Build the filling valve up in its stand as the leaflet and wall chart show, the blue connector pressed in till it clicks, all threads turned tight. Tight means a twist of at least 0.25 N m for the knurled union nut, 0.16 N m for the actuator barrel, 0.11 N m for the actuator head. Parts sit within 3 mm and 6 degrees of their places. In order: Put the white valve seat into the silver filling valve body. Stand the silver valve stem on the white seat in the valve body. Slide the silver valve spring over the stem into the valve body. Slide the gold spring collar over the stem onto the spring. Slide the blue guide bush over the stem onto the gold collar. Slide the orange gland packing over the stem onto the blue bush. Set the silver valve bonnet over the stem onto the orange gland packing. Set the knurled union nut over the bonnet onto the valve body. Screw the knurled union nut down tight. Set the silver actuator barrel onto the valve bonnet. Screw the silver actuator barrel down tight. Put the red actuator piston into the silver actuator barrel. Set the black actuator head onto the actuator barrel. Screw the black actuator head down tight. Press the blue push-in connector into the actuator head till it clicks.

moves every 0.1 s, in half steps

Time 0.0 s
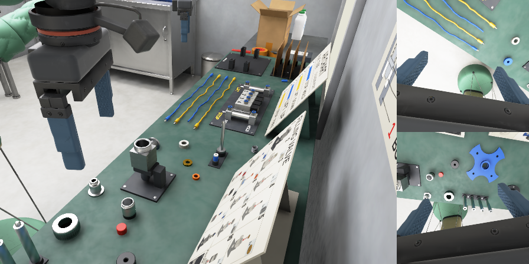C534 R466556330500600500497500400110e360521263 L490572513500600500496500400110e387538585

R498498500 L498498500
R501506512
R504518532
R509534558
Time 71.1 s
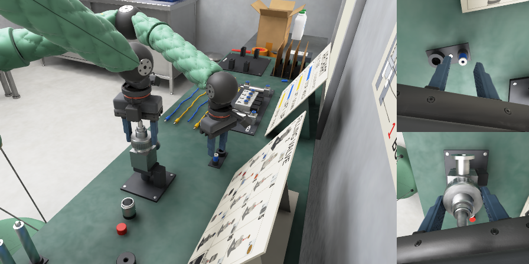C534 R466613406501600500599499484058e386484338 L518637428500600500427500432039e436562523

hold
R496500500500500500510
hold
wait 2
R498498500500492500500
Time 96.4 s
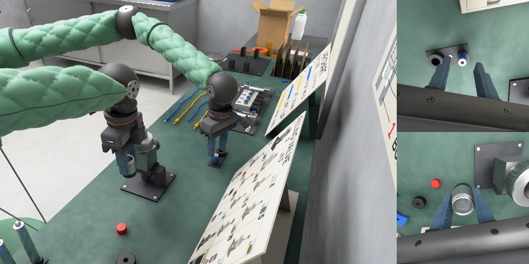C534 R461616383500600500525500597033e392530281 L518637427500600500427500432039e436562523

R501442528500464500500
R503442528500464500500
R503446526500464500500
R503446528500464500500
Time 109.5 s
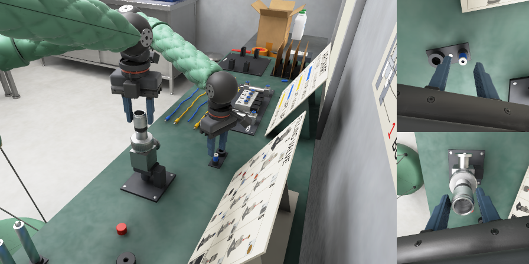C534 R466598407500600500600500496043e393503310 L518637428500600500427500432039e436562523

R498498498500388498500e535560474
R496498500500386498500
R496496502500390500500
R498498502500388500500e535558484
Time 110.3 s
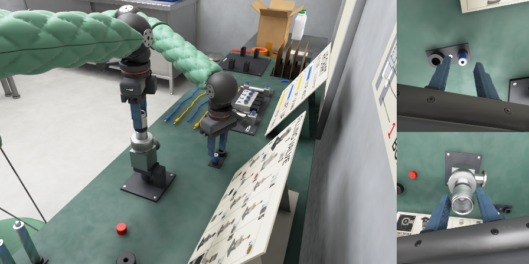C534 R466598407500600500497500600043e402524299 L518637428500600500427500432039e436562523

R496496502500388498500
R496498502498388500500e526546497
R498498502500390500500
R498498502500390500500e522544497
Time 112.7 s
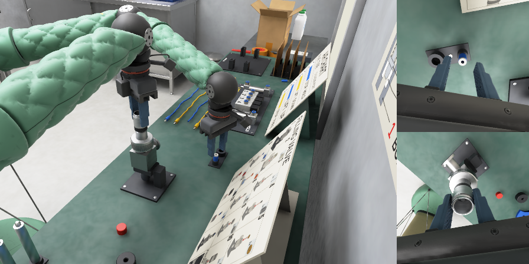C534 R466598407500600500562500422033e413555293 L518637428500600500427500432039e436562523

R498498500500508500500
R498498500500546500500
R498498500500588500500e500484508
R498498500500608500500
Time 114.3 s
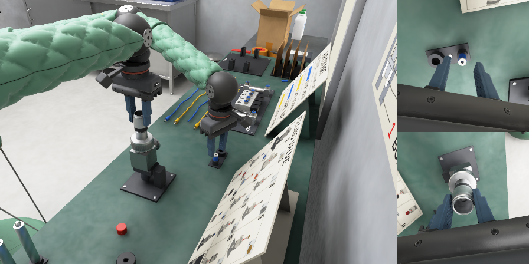C534 R466598407500600500415500552033e406534296 L518637428500600500427500432039e436562523

R498498502500612500500
R498498502500612500500e495470518
R500498502500612500500
R500498502500610500500
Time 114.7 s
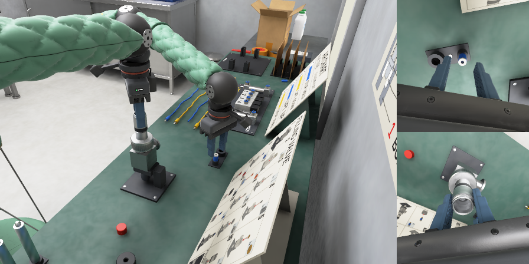C534 R465598407500600500470500595033e403526298 L518637428500600500427500432039e436562523

R500498502500612498500e495468522
R500498502500614498500
R500498502500612500500e491462526
R500498502500612500500
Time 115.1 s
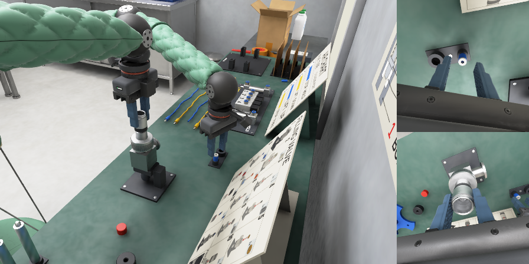C534 R466598407500600500549500587033e400517302 L518637428500600500427500432039e436562523

R500498500500612498500
R498498500500612498500e490462533
R498498500500612500500
R498498500500612500500
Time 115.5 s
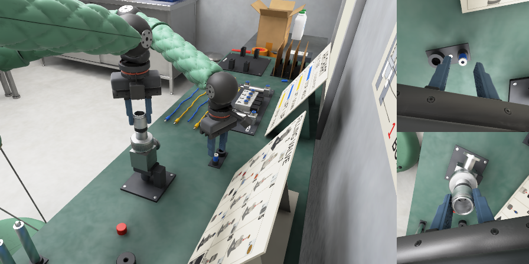C534 R466598407500600500599500513033e395507307 L518637428500600500427500432039e436562523

R498498500500604500500e490458545
R498498500498566500500
R498498500498524500500
hold
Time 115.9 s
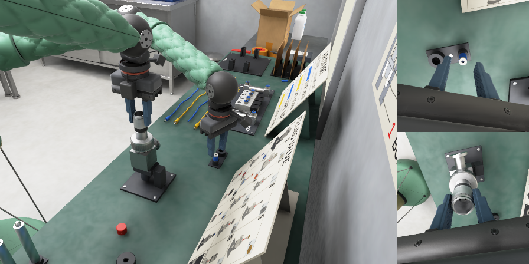C534 R466598407500600500593500464033e391500312 L518637428500600500427500432039e436562523

hold
R498498500500500500510
hold
hold
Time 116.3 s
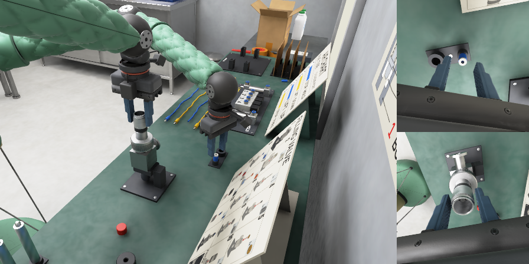C534 R466598407500600500593500464043e391500312 L518637428500600500427500432039e436562523

hold
R498496500500492500500
R498496502500454500500
R498498502500414498500
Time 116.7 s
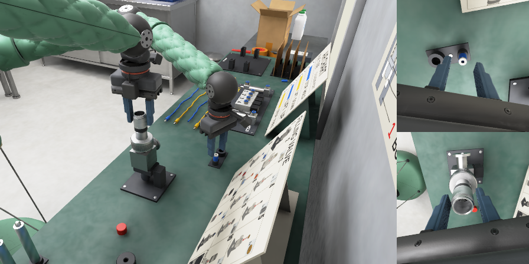C534 R466598407500600500597500477043e392501311 L518637428500600500427500432039e436562523

R498498500500392500500
R498498498500388500500
R496498500500390500500e533558478
R496498500500388498500
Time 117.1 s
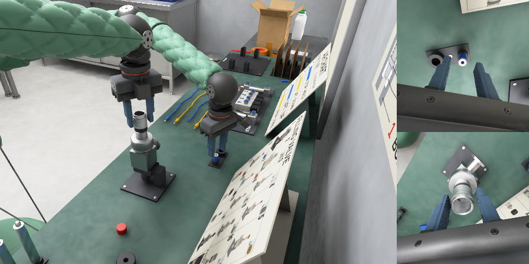C534 R466598407500600500578500562043e398513304 L518637427500600500427500432039e436562523

R496496502500386498500
R498498500498390500500e531554488
R498498502498388500500
R498496502500388500500e528550491
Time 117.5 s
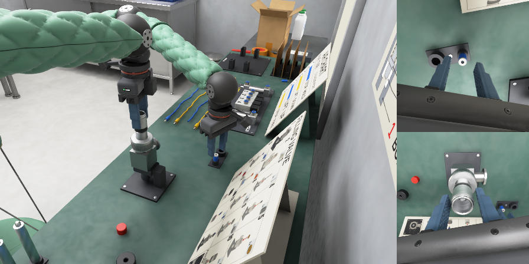C534 R466598407500600500508500600043e402522299 L518637428500600500427500432039e436562523

R498498500500388500500
R498498500500388500500e524548493
R498498502500390500500
R498496502500388500500
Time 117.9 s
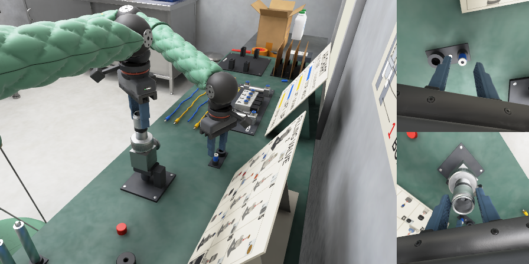C534 R466598407500600500440500580043e405531296 L518637428500600500427500432039e436562523

R498498502500388500500e522544497
R498498500500388500500
R498496502500388500500
R496498502500390500500e520540501
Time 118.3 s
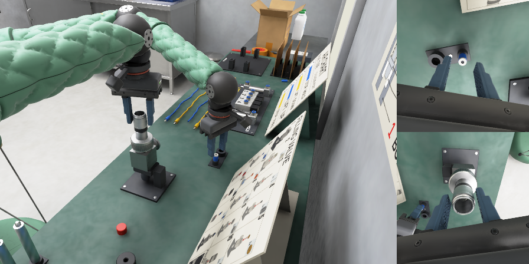C534 R466598407500600500400500501043e408539294 L518637428500600500427500432039e436562523

R498498502500388500500
R498498502500386500500e518538503
R498498502500386500500
R496496502500390498500
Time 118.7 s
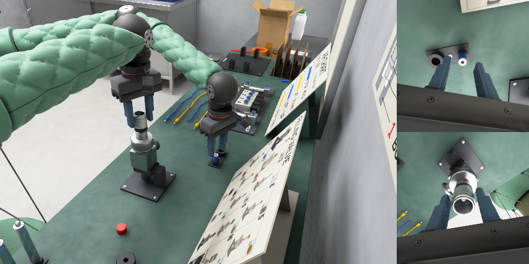C534 R466598407500600500432500427043e410545293 L518637428500600500427500432039e436562523

R496496500500388498500e516536503
R498498500498388500500
R498496502498388500500e516532507
R498500502500396500500
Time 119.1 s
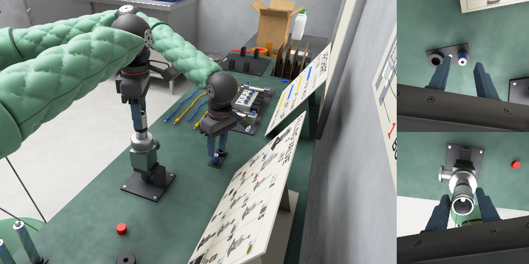C534 R466598407500600500506500400043e412551293 L518637428500600500427500432039e436562523

R498496502500436500500
R498498500
R498496502500496500500
R498496502500500500460
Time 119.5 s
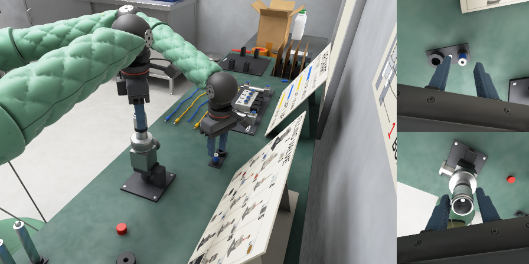C534 R466598407500600500526500403043e412553293 L518637428500600500427500432039e436562523

R498496502500500500460
R498498502500500500460
R498498500500500500466
R498498500500508500500
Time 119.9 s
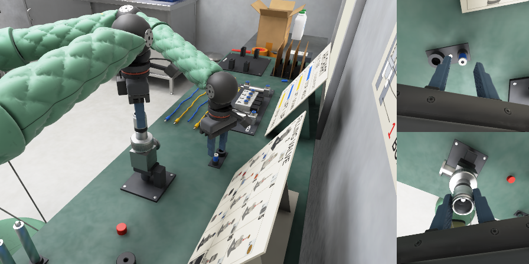C534 R466598407500600500525500403033e412553293 L518637428500600500427500432039e436562523

R498498500500546500500e502494506
R498498500500588500500
R498498500500610500500e498480508
R498498502500612500500
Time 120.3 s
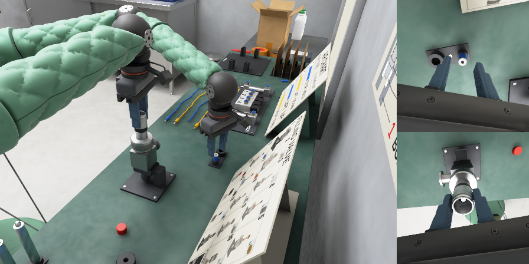C534 R466598407500600500464500407033e411549293 L518637428500600500427500432039e436562523

R498498502500612500500e499478510
R498498502500612500500
R498498502500614500500
R498498502500610500500e499480510
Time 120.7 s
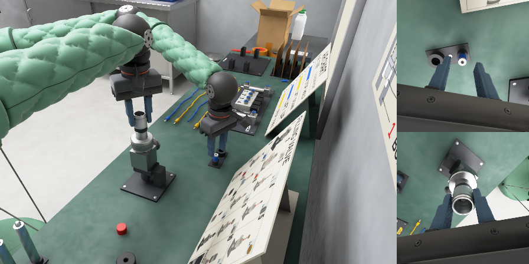C534 R466598407500600500407500463033e409544294 L518637427500600500427500432039e436562523

R498498502500612500500
R498498502500612500500e497474512
R498498502500614500500
R498498502500612500500e497474514
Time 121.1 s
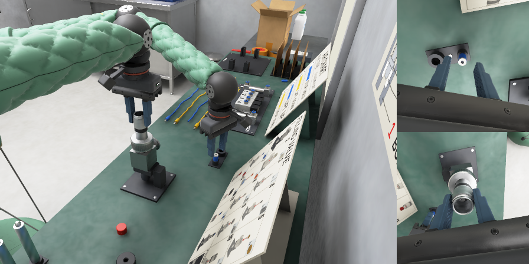C534 R466598407500600500410500543033e407536295 L518637428500600500427500432039e436562523

R498498502500610500500
R498498502500610500500e497472518
R498498502500612500500
R500498502500612500500
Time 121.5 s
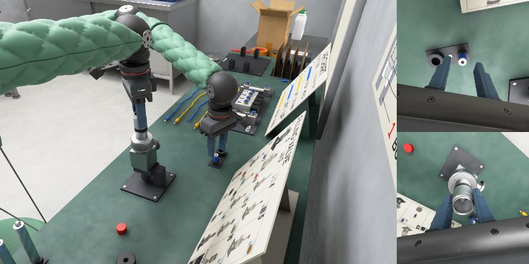C534 R465598407500600500470500595033e404529297 L518637428500600500427500432039e436562523

R500498502500612500500e497470522
R500498502500614500500
R500498502500614500500e493464526
R500498502500612500500
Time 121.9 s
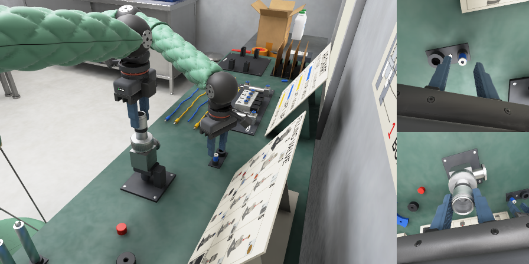C534 R466598407500600500541500591033e401520300 L518637428500600500427500432039e436562523

R500498502500610500500
R498498500500610500500e492462530
R498498500500614500500
R498498500500612500500
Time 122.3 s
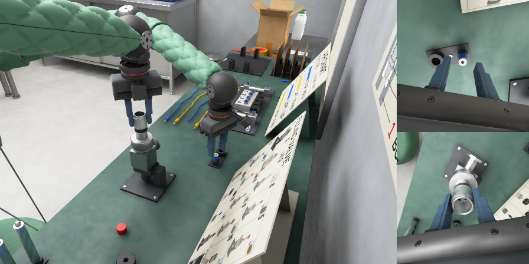C534 R466599407500600500597500523033e397510305 L518637428500600500427500432039e436562523

R498498502500612500500
R498496502500606500500e490458545
R498496500500570500500
hold
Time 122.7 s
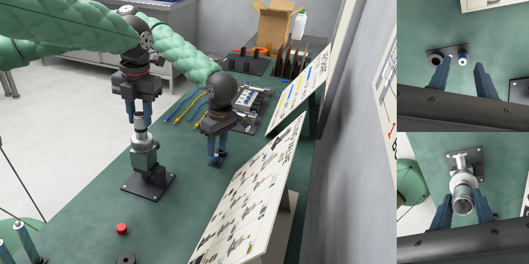C534 R466599407500600500593500464033e392501311 L518637428500600500427500432039e436562523

R498496500
hold
R498496500498502500514
hold
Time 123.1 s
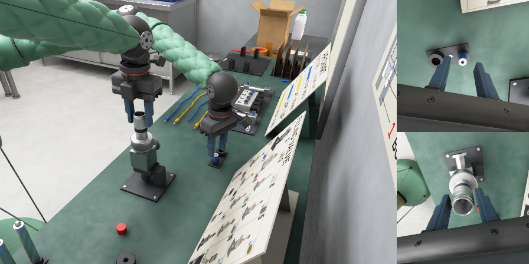C534 R466599407500600500593500464047e392501312 L518637428500600500427500432039e436562523

hold
hold
R498494500
R498476500
R496454500
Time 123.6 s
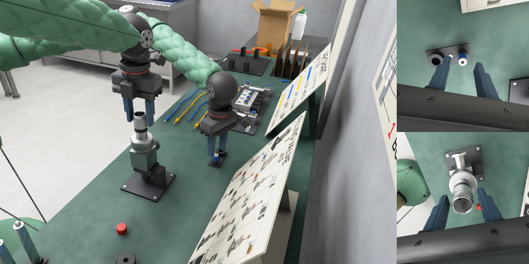C534 R466598407500600500593500464047e392500312 L518637428500600500427500432039e436562523

R496442498
R495444490500496500500
R492462466500490500500
R489484444500486500497
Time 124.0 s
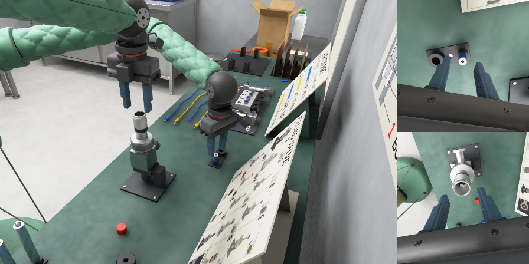C534 R465587404500600500594500467047e387498308 L518637428500600500427500432039e436562523

R486514429502484500500
R484540427500482500500
R484560427500482500500
R484572431500482500500
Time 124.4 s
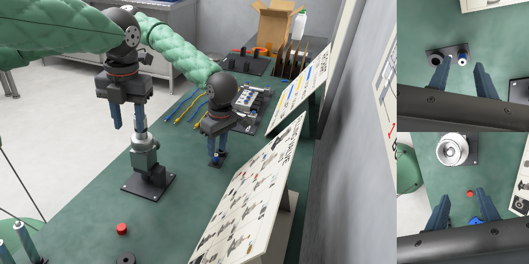C534 R462594388500600500598500479044e383505294 L518637427500600500427500432039e436562523

R485578435500482500500
R485580439498484500500
R487580445498486500500e515576447
R487582447500486500500e519602435
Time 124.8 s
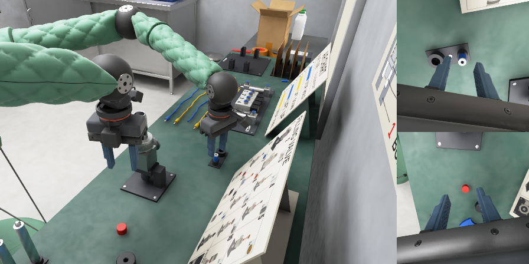C534 R460612375500600500600500491044e383517282 L518637428500600500427500432039e436562523

R489586448500486500500e519606439
R490586454500488498500e516586457
R490586466500490498500e518590463
R493584474498492500500e523582475
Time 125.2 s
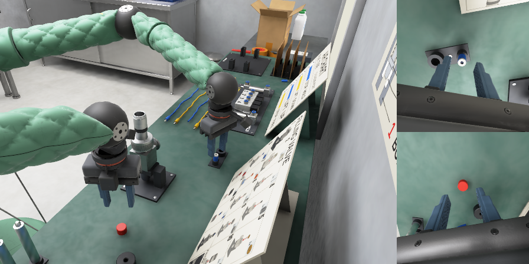C534 R458631365501600501600499500044e384536269 L518637427500600500427500432039e436562523

R495570484
R498546496
R498522500
hold
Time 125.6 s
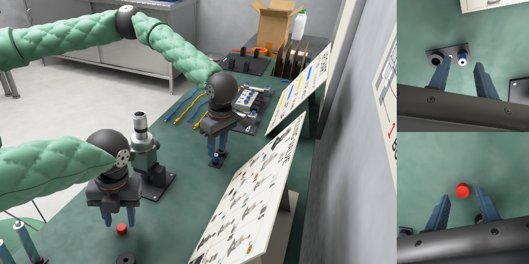C534 R458642363500600500600500502044e386543268 L518637428500600500427500432039e436562524

hold
hold
R498506502
R498516504
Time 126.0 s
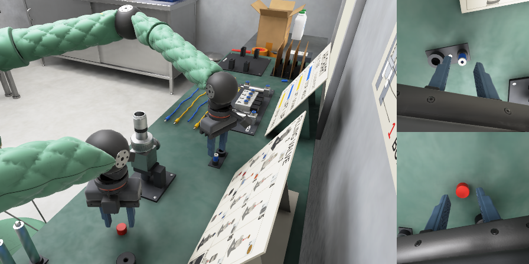C534 R458643362500600500600500502044e386544268 L518637427500600500427500432039e436562523

R498520504
R498516502e516530501
R498508502
hold
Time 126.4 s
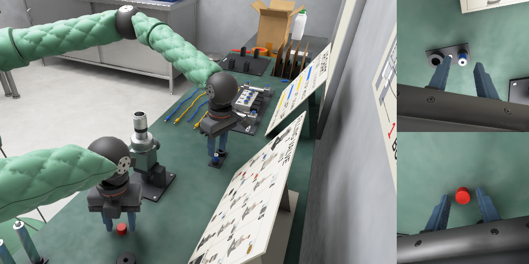C534 R458647363500600500600500502044e387547267 L518637428500600500427500432039e436562523

hold
R498496502500500500460
R498498502500500500460
R498498500500500500460
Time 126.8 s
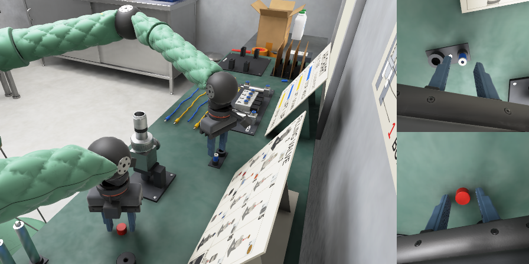C534 R458647363500600500600500502032e387547267 L518637428500600500427500432039e436562524

R498496500500500500460
R498496502500500498477
hold
R498494502500500500500
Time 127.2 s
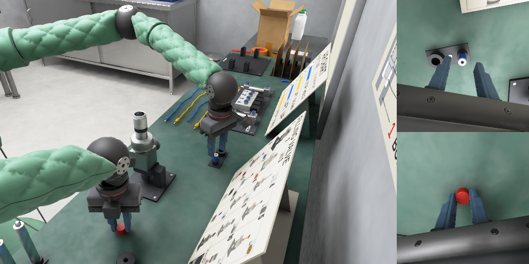C534 R458647363501600500600499502022e387547267 L518637427500600500427500432039e436562523

R498476504
R501454510
R501428522
R504412536500498500500e513466527
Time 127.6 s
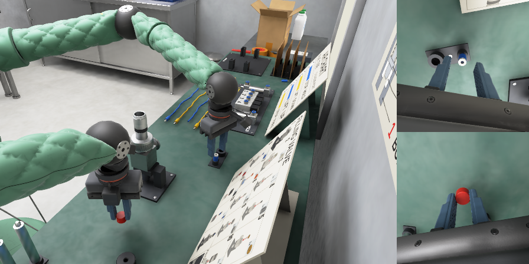C534 R458639365500600500600500502022e386544268 L518637427500600500427500432039e436562524

R506406544e518460535
R507402550e520460539
R507404550e520462539
R507404550500498500500
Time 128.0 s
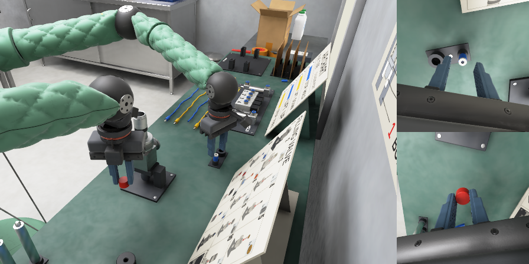C534 R460617376500600500600500503022e388534274 L518637428500600500427500432039e436562524

R507404550
R509406550
R509406554
R507408558e523460555
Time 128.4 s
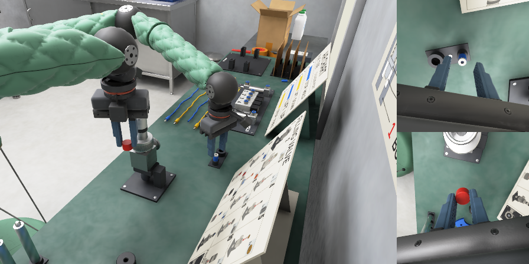C534 R462600385500600500600500504022e390526282 L518637427500600500427500432039e436562523

R507412562500498500500e525460559
R509422566
R512446570500498500500
R511474568
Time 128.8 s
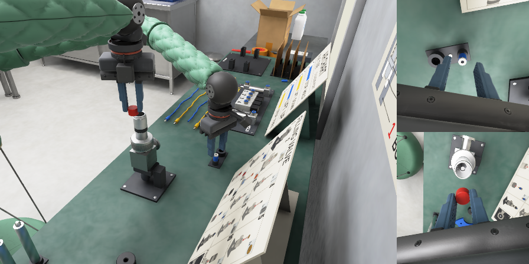C534 R464584398500600500600500505022e394517293 L518637428500600500427500432039e436562523

R509500554
R504514536
R499512518
hold
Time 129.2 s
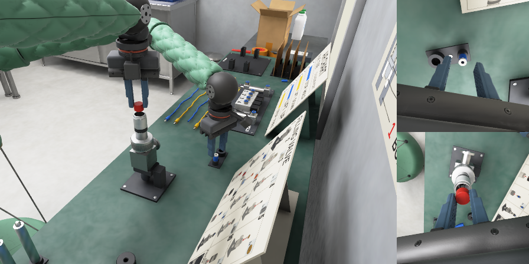C534 R466586407500600500600500505022e398517300 L518637428500600500427500432039e436562523

hold
hold
R498506502
R498512502
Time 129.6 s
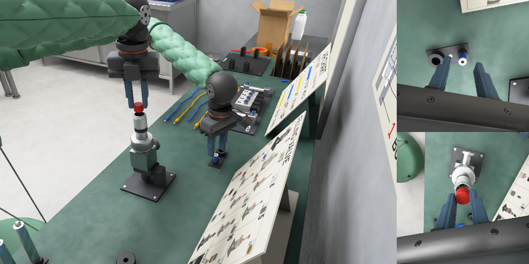C534 R465587407500600500600500505022e398517300 L518637428500600500427500432039e436562523

R498516502
R498514502
R498512500
R498508500
